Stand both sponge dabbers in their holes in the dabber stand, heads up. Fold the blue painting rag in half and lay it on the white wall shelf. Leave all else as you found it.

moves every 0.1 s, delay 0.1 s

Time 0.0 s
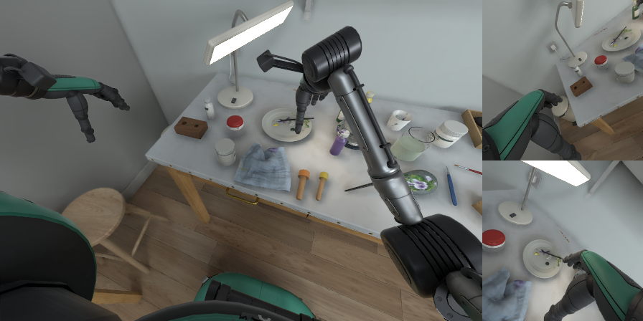C553 R537583350500600499529501596096t515488623i521606624m504606625r487607622l472604602e569580265 L417573338500600500471500404096t515512623i521394624m504394625r487393622l472396602e395579254

hold
B500496500
B499484499
B497469498
L505497498 B496456498
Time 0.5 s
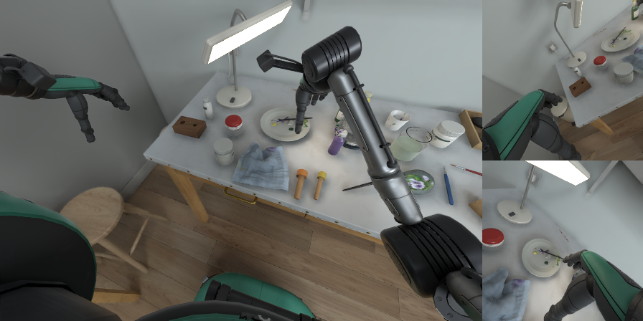C553 R538583350501600499528501596096t515488623i521606624m504606625r487607622l472604602e571579264 L417574338501600500471500404096t515512623i521394624m504394625r487393622l472396602e397579253

R506499497 B495449498
B495448498
B496454498
B497465498
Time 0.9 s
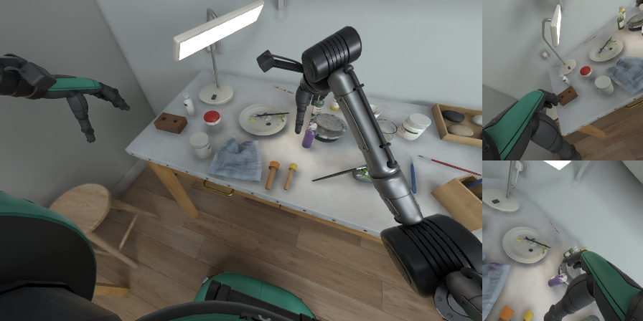C553 R537583350500600500529501596096t515488623i521606624m504606625r487607622l472604602e568580266 L417573338500600500471500404096t515512623i521394624m504394625r487393622l472396602e394579254

B498479499
hold
hold
hold
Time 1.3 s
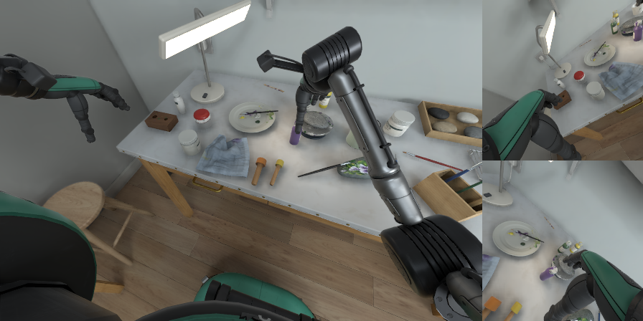C553 R537583350500600499529501596096t515488623i521606624m504606625r487607622l472604602e569580265 L417573338500600500471500404096t515512623i521394624m504394625r487393622l472396602e395579254

hold
hold
hold
hold
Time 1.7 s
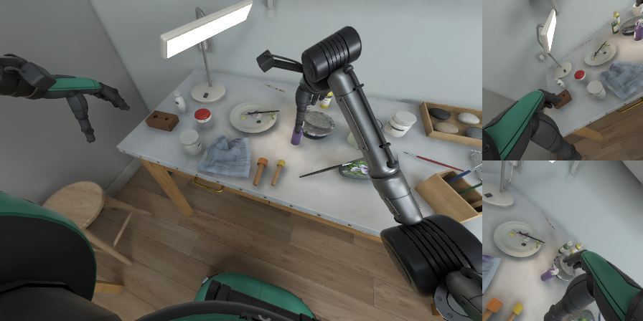C553 R537583350500600499529501596096t515488623i521606624m504606625r487607622l472604602e569579265 L417573338500600500471500404096t515512623i521394624m504394625r487393622l472396602e395579254

hold
hold
Li499500500m500505500r500501500
Li497500500m500529496r500518501l500505503
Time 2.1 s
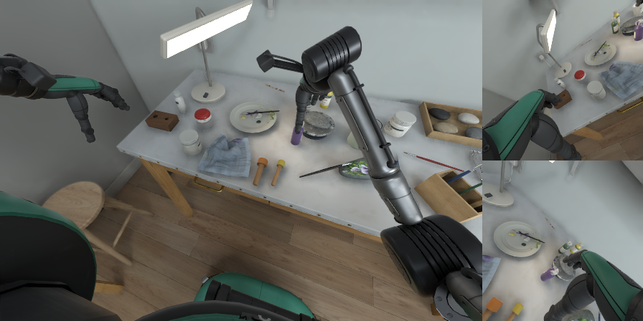C553 R537583350500600499529501596096t515488623i521606624m504606625r487607622l472604602e569579265 L417573338500600500471500404096t515512623i521394624m504395625r487393622l472396602e395579254

Li495500500m501554477r501547490l503533506
Li495500500m502553460r502563461l507560489
Lm502533455r502546449l507558460
Lm501511470r501519456l502531454
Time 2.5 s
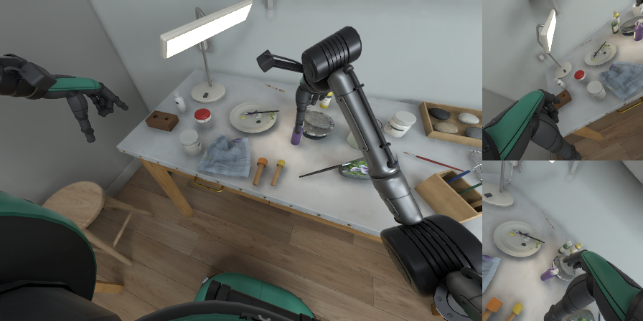C553 R537583350500600499529501596096t515488623i521606624m504606625r487607622l472604602e569579265 L417573338500600500471500404073t515512623i516395624m506454588r489458588l478455593e395579254

Lr501503479l501507471
Lr501500494l500499489
Lr501500498l501500496
Ll500499497
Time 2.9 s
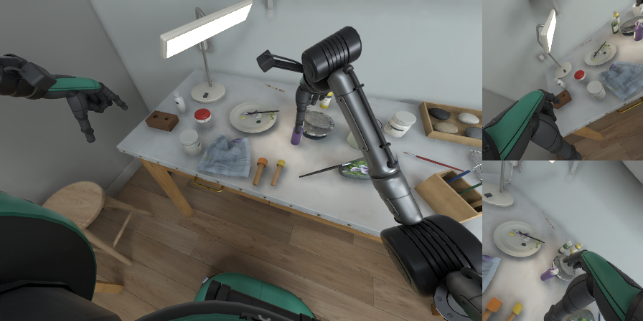C553 R537583350500600499529501596096t515488623i521606624m504606625r487607622l472604602e569580265 L417573338500600500471500404072t515512623i515395624m506456575r490460567l478461562e395579254

Lr500500499l501500498
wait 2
R502500497500498500500t500502501i500498501m500498500r500498500l500499501 L505498499499502500500t500498501i500508502
R505501493500496501500t500507501i500493501m500492500r500492500l500495503e513502494 L511497499499505499500t500493502i500513502
R511503488501494501500t500511501i500489501m500488500r500488500l500492504e525503489 L521496499498509499500t500488501i500516501
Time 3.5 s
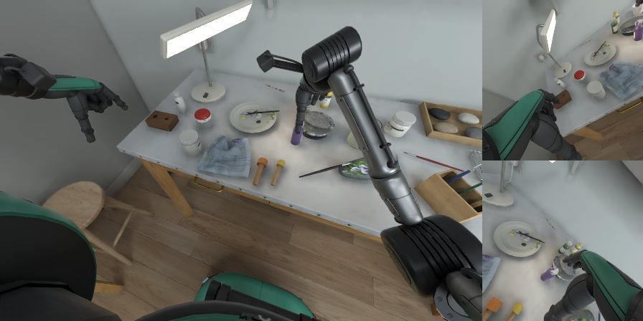C553 R537583350500600499528501596096t515488623i521605624m504606625r487606622l472604602e569580265 L418573338500600499470500405071t515512623i515396624m506456575r490460566l479461560e395579254

R515504483501491501500t500512501i500487500m500488500r500488500l500492504e534503484 L530496499497512498500t500487501i500512500
R518505478501488502500t500512500i500489500m500488500r500488500l501492504e538504478 L538497498495515498500t500490500i500510500
R520506475501486503500t500512500i500489500m500488500r500488500l501493503e535507472 L543499498495518498500i500512500
R522507474501486503500t500511500i500489500m500488500r500488500l501490502 L546500497495519497500t500497498i500512500
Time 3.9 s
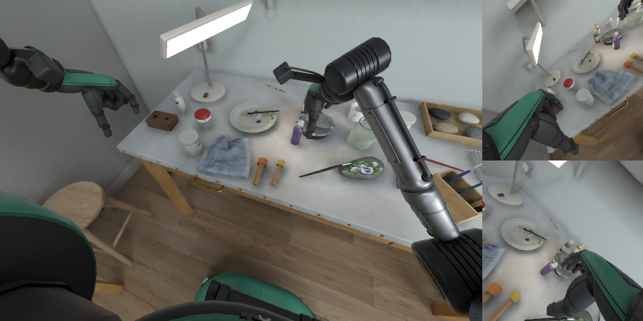C553 R544585342498600501513499599071t515504625i521589625m504590625r488590622l472594608e585582256 L431571337502600494452495412046t515497626i515415626m506456575r490460566l479461560e393574261

R522507474501486502500t500505500i500497500m500499500r500494500l500492501 L547502497495520496500t500492499i500511500
R521506474501486502500t501518498i500491499m500496499r500496500l500493500 L547503498495519496500t500489500i500505500
R521506475501486502500t500502500i500498500m500497500l499499500 L547505498495519497500t500488500i500505500
R520506477501486503500t500508500i500494500m500495500l500498500 L547506498495519497500t500489500i500504500
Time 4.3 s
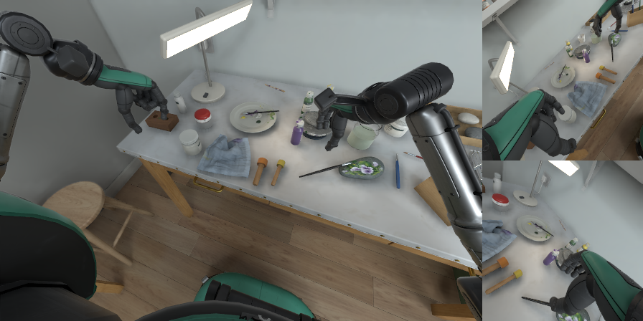C553 R552588332494600502493497600048t516518624i521579625m504583625r488581622l473583609e595585242 L450572337503599486430492429032t515488624i515427626m506456574r490460566l479461560e393568271

R518506478501487503500t499495500i500501500 L547508498495520497500t500490500
R515504482501490502500t500497500i500501500 L547509498495519496500t501493499i501511498m500500499r500500499l500500499e523505530
R512503486500492501500 L547511499495519496500t500501500i500501500m501500500r499500500l500499500
R508502490500495501500 L546513498495519496500t500501500i499500500
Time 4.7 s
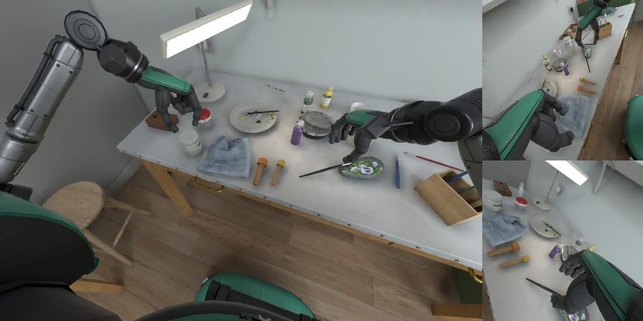C553 R559590324491600503477495597048t515516624i521579625m504579625r488580622l473582609e601585232 L469576336502597477413490451017t515477624i516434625m506456574r490460566l479461559e401569284

R505502493500497501500t500499500 L545515498495519497500t500499501i499495501
R503501497500498500500 L544517498495519497500t500497500
R501500499 L543519498495519497500i500499500m499500500
L540523498495519497500l500501500
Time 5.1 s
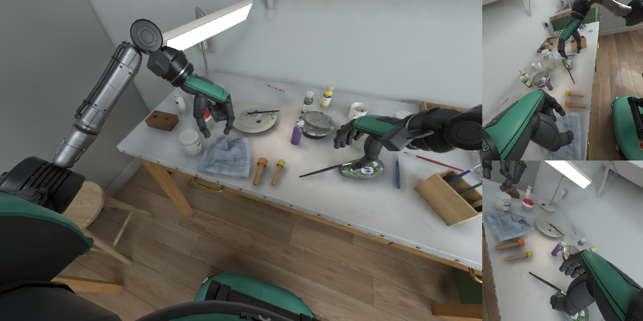C553 R561591321490599503472495596050t515514624i521579625m504579625r488580622l473582609e603585229 L488583335498595470403491478018t515477625i515431626m507456574r490460566l479460560e416573294

L538527498495519497500
L535530499495519497500
L531533499495519497500
L525536499496518497500
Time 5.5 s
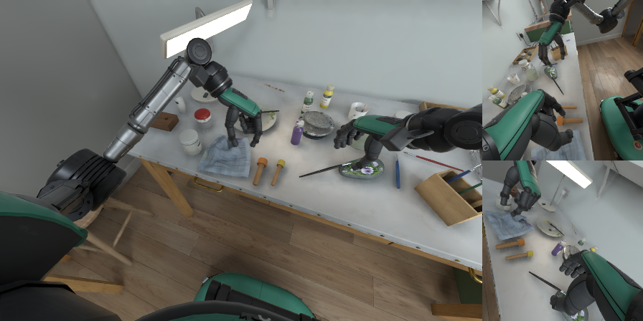C553 R561591321490599502472495596050t515514624i521579625m504579625r488580622l473582609e603585229 L503594334493593463400494506017t515476624i515431625m506456574r490460566l478461560e431576299

L520537499496516497500
L513534499497513498500
L508528500498510498500
L504520500499507499500
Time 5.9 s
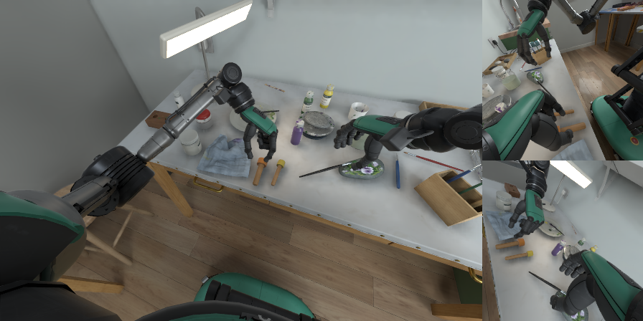C553 R561591321490599502472495596050t515514624i521579625m504579625r488580622l473582609e602585229 L510607334488591460403499525017t515476624i515431625m506456574r490460566l478461560e440577300

L502512500
L501505500500501500500
hold
hold
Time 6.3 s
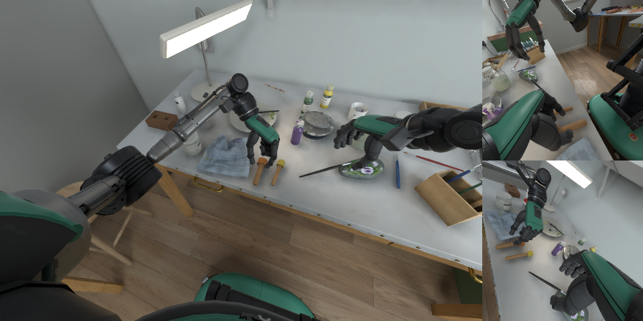C553 R561591321490599502472495596050t515514624i521579625m504579625r488580622l473582609e602585229 L511614334487591460405500532017t515476624i515431625m506456574r490460566l478461560e443577300

hold
L499503501
L498507502
L498511502
L499512502
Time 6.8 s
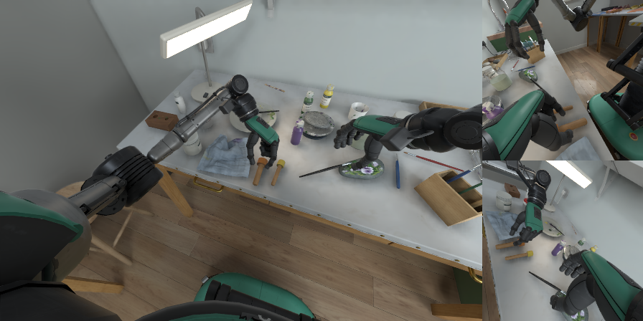C553 R561591321490599502472495596050t515514624i521579625m504579625r488580622l473582609e602585229 L510615334487591460405500532017t515476624i515431625m506456574r490460566l478461560e443578300

L499513501
L500512500
L500510500
L500507500
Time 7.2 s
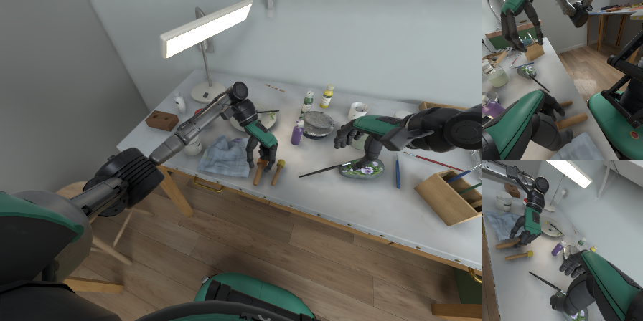C553 R561591321490599502472495596050t515514624i521579625m504579625r488580622l473582609e602585229 L510621334486591460405500532017t515476624i515431625m506456574r490460566l478461560e444578300

hold
hold
hold
Lt500496500i500505500
hold
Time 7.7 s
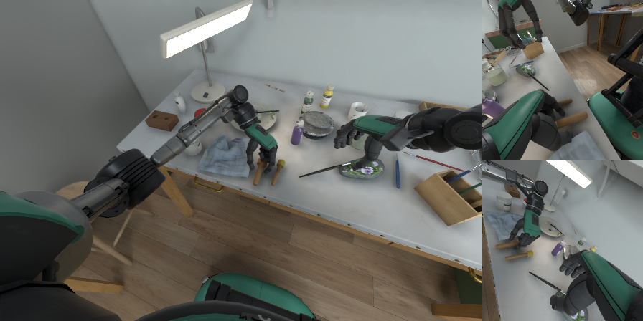C553 R561591321490599502472495596050t515514624i521579625m504579625r488580622l473582609e602585229 L510622335487591460405500532017t515476624i515431625m506456574r490460566l478461560e444579299

Lt500496500i500505500
Lt500496500i500505500
Lt499496500i500505500
Li500506500
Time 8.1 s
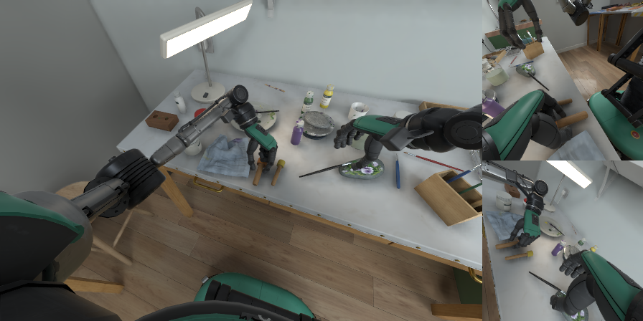C553 R561591321490599502472495596050t515514624i521579625m504579625r488580622l473582609e602585229 L510622335487591460405500532009t516471624i516437626m506456574r490460566l478461560e444579299

Lt500496500i501506500
Lt500501500i500503500
Lt501496499i501505498m500500499r501500499
Lt501491497i501509496m500500497r501500497l501499498
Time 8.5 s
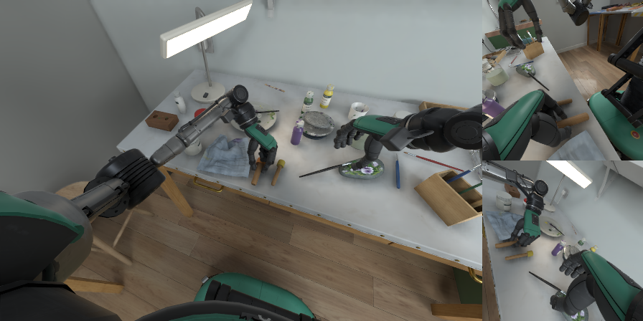C553 R561591321490599502472495596050t515514624i521579625m504579625r488580622l473582609e602585229 L510622335487591460405500532006t515470625i516441626m506456574r490460566l478461560e444579299

Lt501487496i501510496
Lm500500497r500500497l501499497
L499497499i502510497m500500497r500500497
L496492496501499499500t501489497m500500497l501500498
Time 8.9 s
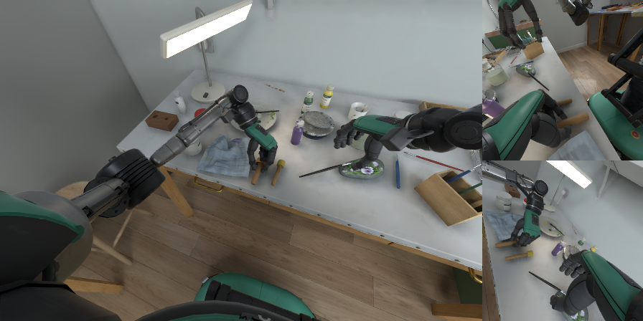C553 R561591321490599502472495596050t515514624i521579625m504579625r488580622l473582609e602585229 L510622335487591460405500532004t515468624i516442625m506456571r490460563l479460557e444579299

L490484494504499499500m500500497r500500497l500500498
L483476492507499498500
L474469493511498498500i501511496m500500497r500500497l500500498
L466465496514497497500
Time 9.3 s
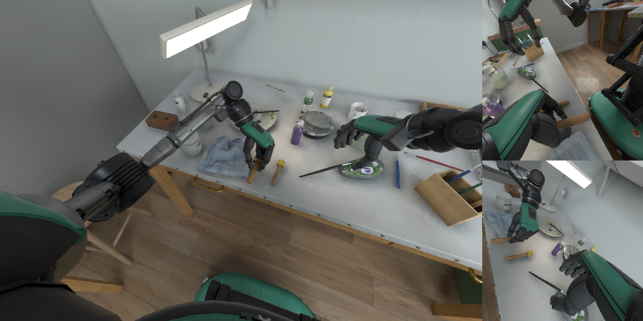C553 R561591321490599502472495596050t515514624i521579625m504579625r488580622l473582609e602585229 L505615332489594467405499530004t515468624i516441625m506456568r491460560l479460555e433580296

L459466502516497497500m500500497r499499497l500499498
L454470509517497496500
L451474515518497496500t502489497m500500497l500499498
L451478519518497496500
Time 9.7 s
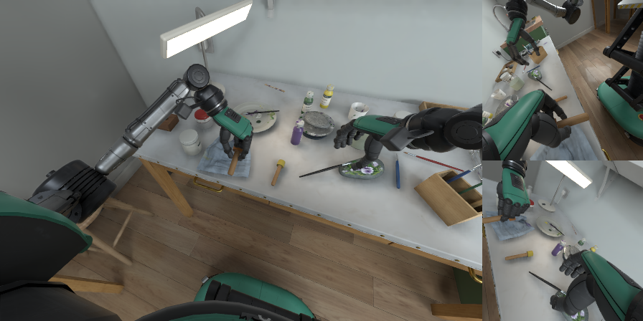C553 R561591321490599502472495596050t515514624i521579625m504579625r488580622l473582609e602585229 L488602335494599490403497525004t515468624i516442625m506456565r490459557l478459553e413576289

L451482522518497496500m500499498r500498499l500499499
L451486524518496496500
L451488526518496497500
L451490528518497497500
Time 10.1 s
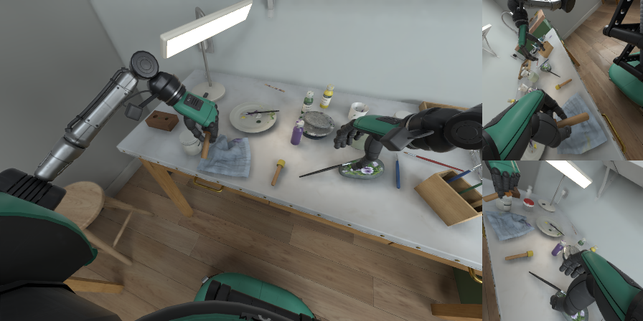C553 R561591321490599502472495596050t515514624i521579625m504579625r488580622l473582609e603585229 L468594345500599516402497519005t515468624i516442625m506455563r490458556l478458551e398569280

L452492529518497497500
L452495530518497496500
L453497532519496496500
L453498533519496496500
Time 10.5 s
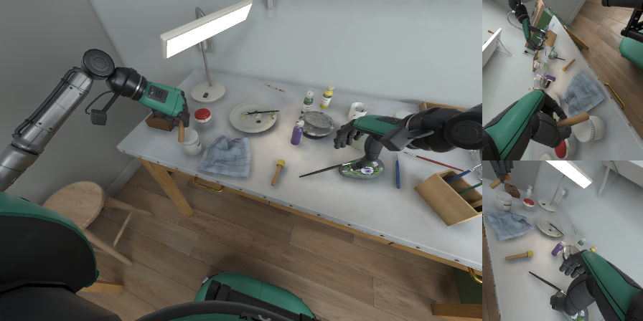C553 R561591321490599502472495596050t515514624i521579625m504579625r488580622l473582609e603585229 L448591358503591541401497514005t515468624i516442625m506455563r490458556l478458551e391567271

L454500534519496497500
L455503535519496497500
L457506536519497497500
L459510537518497497500
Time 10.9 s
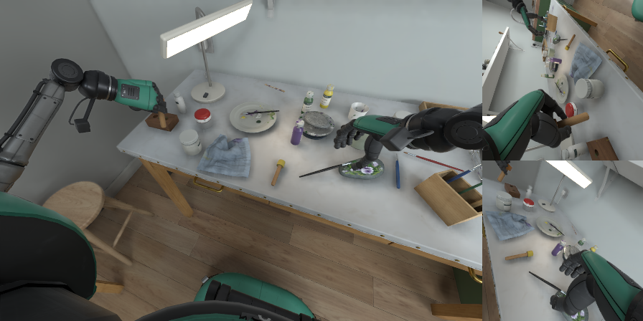C553 R561591321490599502472495596050t515514624i521579625m504579625r488580622l473582609e603585229 L429591373504576564400499508005t515468624i516442625m506455563r490458556l478458551e393572267

L463513537518496497500
L468517536517496497500
L475519532515497497500
L483519526512498498500
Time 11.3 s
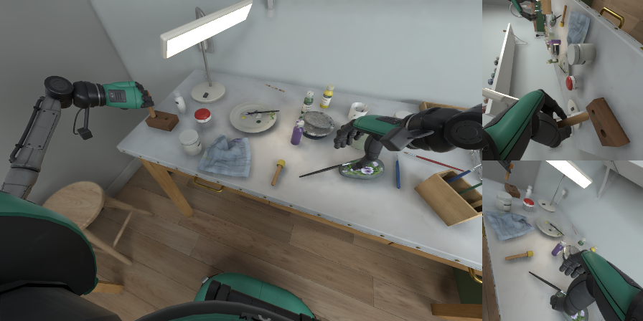C553 R561591321490599502472495596050t515514624i521579625m504579625r488580622l473582609e603585229 L413596388504558581400502503005t515468624i516442625m506455563r490458556l478458551e400577272

L492516519508499498500
L498511511
L500505505502500500500
hold
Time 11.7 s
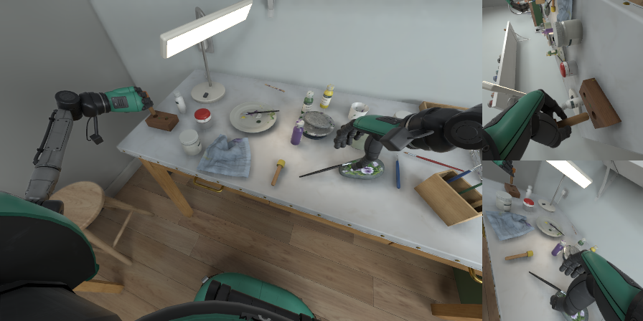C553 R561591321490599502472495596050t515514624i521579625m504579625r488580622l473582609e603585229 L409602395504550586400504502005t515468624i516442625m506455563r490458556l478458551e404579276

L500500500
hold
hold
L500501500
L500503500
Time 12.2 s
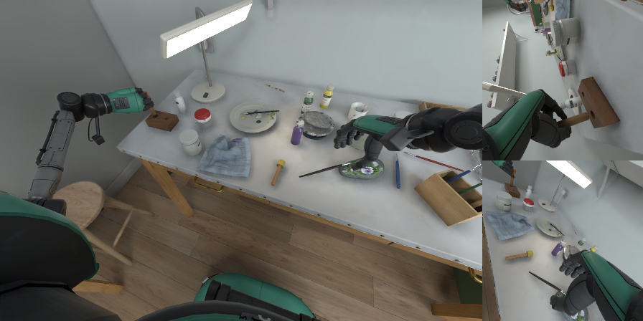C553 R561591321490599502472495596050t515514624i521579625m504579625r488580622l473582609e603585229 L409602395504550587400504502005t515468624i516442625m506455563r490458556l478458551e404579276

L499504500
L499504501
L499505501
L500505500
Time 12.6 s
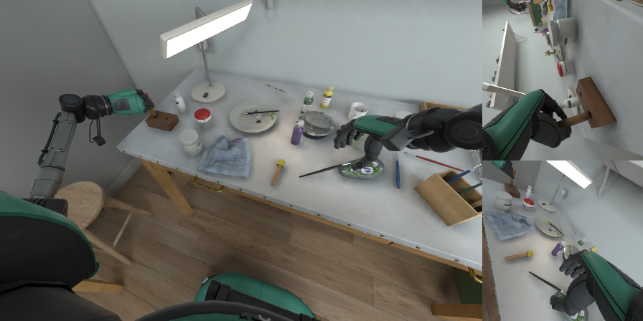C553 R561591321490599502472495596050t515514624i521579625m504579625r488580622l473582609e603585229 L409604395504550587400504502005t515468624i516442625m506455563r490458556l478458551e405579277

L500505500
L500505500
L500505500
L500505500
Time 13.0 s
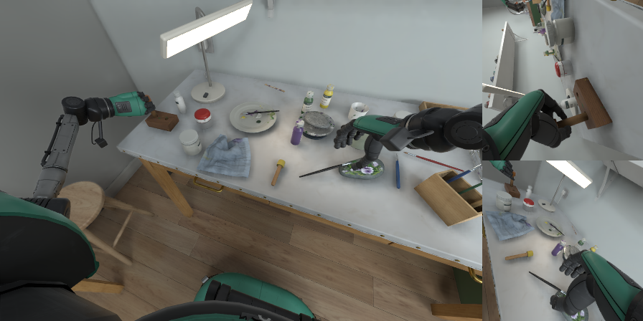C553 R561591321490599502472495596050t515514624i521579625m504579625r488580622l473582609e603585229 L409606395504550587400504502005t515468624i516442625m506455563r490458556l478458551e406580277

L500505500
L500505499
L500505499
L500505500
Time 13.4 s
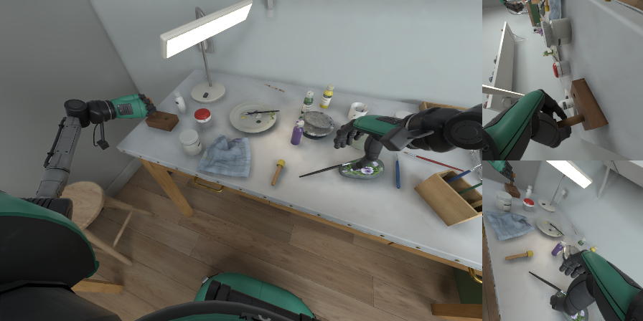C553 R561591321490599502472495596050t515514624i521579625m504579625r488580622l473582609e603585229 L409609395504550587400504502005t515468624i516442625m506455563r490458556l478458551e406580277

L500505500
L500505500
L500505500
L500504500
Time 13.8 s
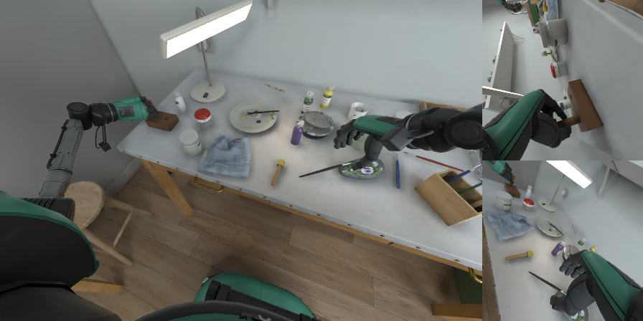C553 R561591321490599502472495596050t515514624i521579625m504579625r488580622l473582609e603585229 L409611395504550587400504502005t515468624i516442625m506455563r490458556l478458551e407581277

L500504499t500489497
hold
hold
hold
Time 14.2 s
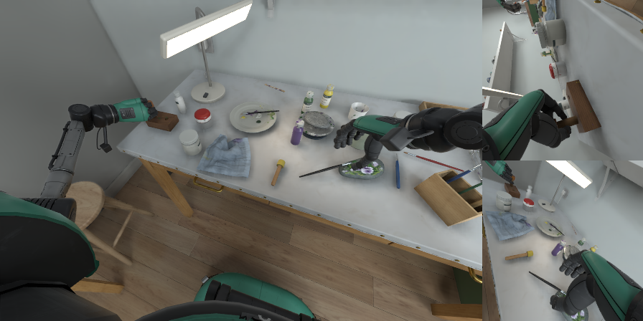C553 R561591321490599502472495596050t515514624i521579625m504579625r488580622l473582609e602585229 L409612395504550587400504502005t514468624i516442625m506455563r490458556l478458551e407581278

Lt501493498i501507498
Lt500498500i500502500
Lt500501500i500499500
Lt500502500i500499500
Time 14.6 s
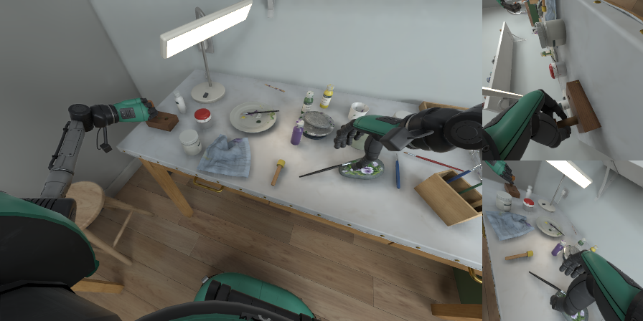C553 R561591321490599502472495596050t515514624i521579625m504579625r488580622l473582609e602585229 L409612395504550587400504502007t514470624i516440626m506455563r490458556l478458551e407581277

Li500498500
Lt501502500i500498500
Lt501506500i500492500m500500502r500501502l500501501
Lt500505500m500499504r500503503l501502505
Lt500503500i499494500m500501505r500502506l500501503
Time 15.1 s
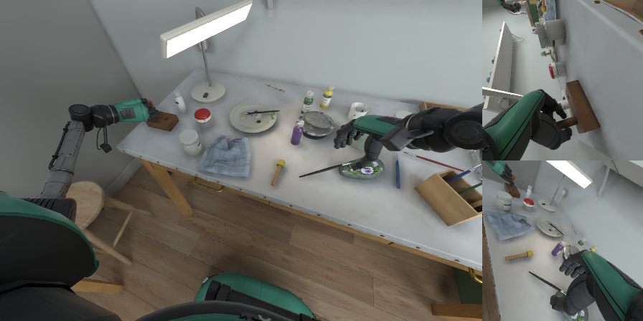C553 R561591321490599502472495596050t515514624i521579625m504579625r488580622l473582609e603585229 L409612395504550587400504502015t515475624i516434626m506455564r490459558l478459553e407581277

Lm500502508r500501504l501502503
Lr500500503l501502503
L499498497m500499504r500500502
L499497493m500500502r500500502l500500502
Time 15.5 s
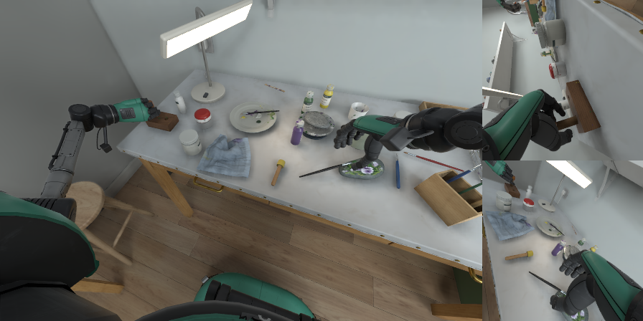C553 R561591321490599502472495596050t515514624i521579625m504579625r488580622l473582609e603585229 L409612395504550587400504502016t515475624i515431626m506457572r490460563l479462557e407581277

L499495488m500500502r500500502l500500502
L500492484499500500500m500500502r500500502
L502488480496501501500r500500502l500500501
L506484477493501502500m500500501l500499501
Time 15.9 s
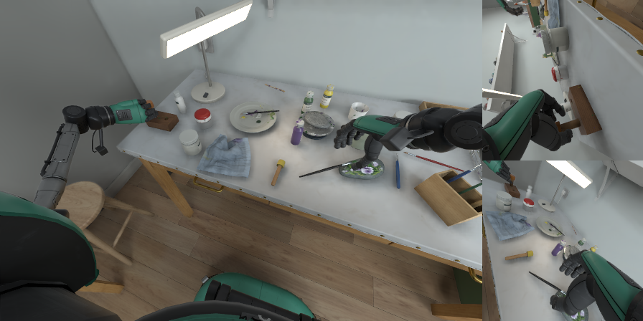C553 R561591321490599502472495596050t515514624i521579625m504579625r488580622l473582609e603585229 L409609389504552586400503502016t515475624i515431626m506456574r490460565l479462559e404582270

L514481474490502502500
L524480472487503503500
L533481471485504504500
L541484471483504504500e483482495
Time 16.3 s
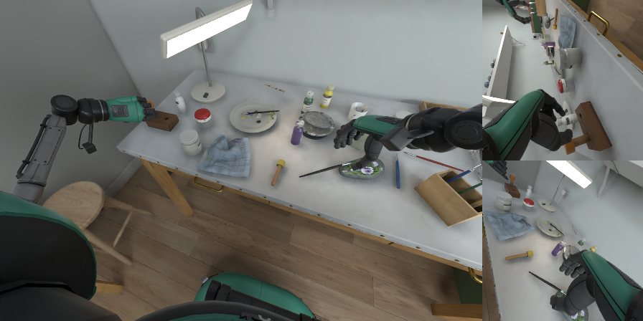C553 R561591321490599502472495596050t515514624i521579625m504579625r488580622l473582609e603585229 L418601377504565576400499506016t515475624i515431626m506457574r490460566l478461560e397579264

L546488472482505504500
L549491473482505504500
L550495475482504504500
L551497477482504504500
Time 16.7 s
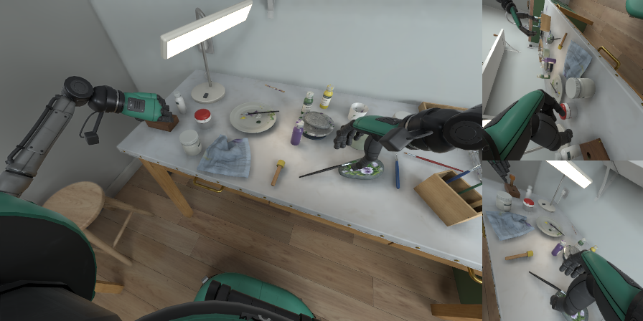C553 R561591321490599502472495596050t515514624i521579625m504579625r488580622l473582609e603585229 L438599366503583556401496512016t515475624i515431626m506457574r490460566l478461560e393572266

L552498479482504504500
L553499479482504504500
L553501480482505504500
L553502480482505504500
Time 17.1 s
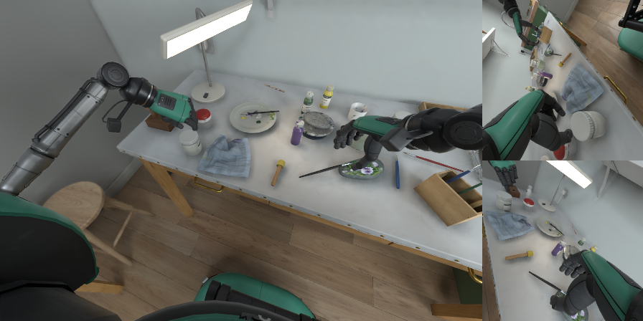C553 R561591321490599502472495596050t515514624i521579625m504579625r488580622l473582609e603585229 L460599357500594533402494520016t515475624i515431626m506457574r490460566l478461560e398570278

L553503481482504504500
L554505482482504504500
L554506482482504504500
L554507482483504504500
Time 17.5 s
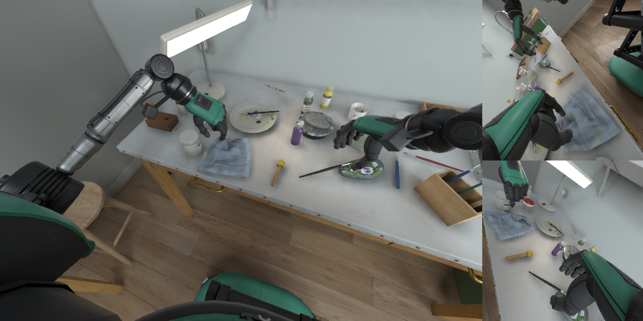C553 R561591321490599502472495596050t515514624i521579625m504579625r488580622l473582609e603585229 L482602348496600508404494527016t515475624i515431626m506457574r490460566l478461560e413574291

L553508483483504504500
L553510483483504504500
L553512484483504504500
L552513484483504504500
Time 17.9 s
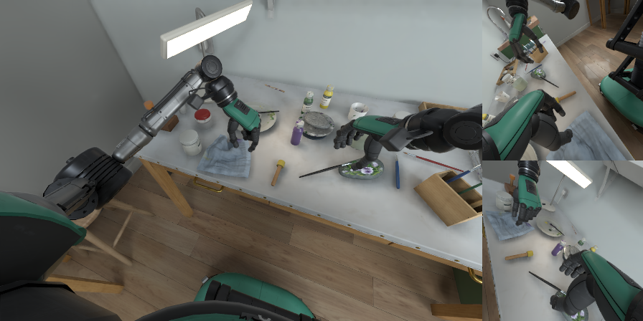C553 R561591321490599502472495596050t515514624i521579625m504579625r488580622l473582609e603585229 L504606341490598483406496534016t515475624i515431626m506457574r490460566l478461560e434576300

L548515485484504503500
L542515487486503503500
L533515490490502503500
L524513493494502502500
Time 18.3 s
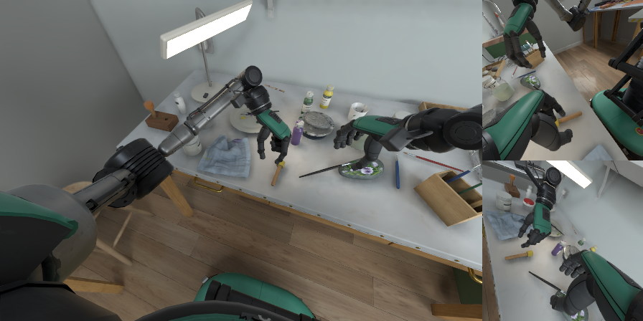C553 R561591321490599502472495596050t515514624i521579625m504579625r488580622l473582609e602585229 L521612335484592464408499539016t515475624i515431626m506457574r490460566l478461560e453574303

L514510496497501500500
L507506498e505497502
L502503499499500500500e500498502
L499501500500500500500
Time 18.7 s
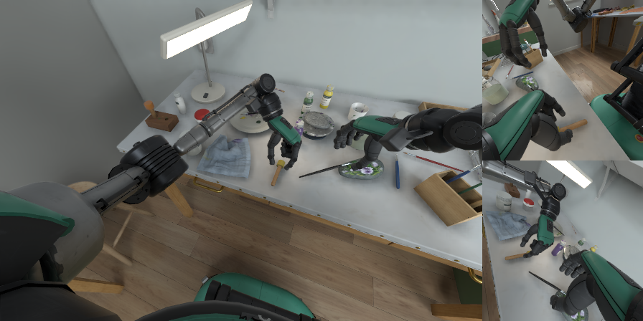C553 R561591321490599502472495596050t515514624i521579625m504579625r488580622l473582609e602585229 L525615333483590461408500540016t515475624i515431626m506457574r490460566l478461560e457573304

hold
hold
hold
hold
L500501501
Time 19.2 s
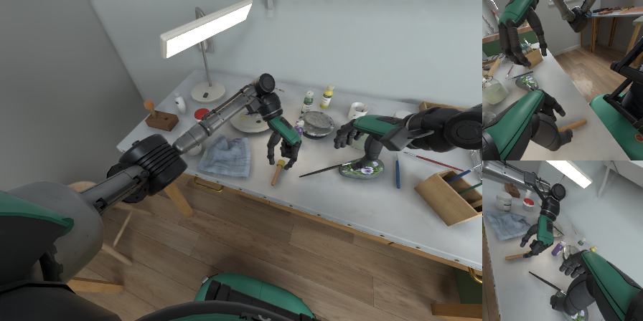C553 R561591321490599502472495596050t515514624i521579625m504579625r488580622l473582609e602585229 L525615333483591461408500540016t515475624i515431626m506457574r490460566l478461560e457573304

L500503501
L500504501
L499505501500499500500
L499505501
